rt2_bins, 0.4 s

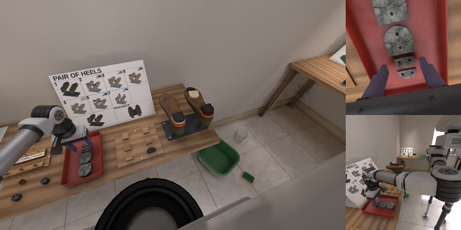R 654 255 43, 0 0 -100, 0 100 0, 58. Base. Camera 242 -27 608, 60 -23 -76, -35 -94 0

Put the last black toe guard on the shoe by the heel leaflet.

0 110 85 162 128 128 128 120 128 128 128
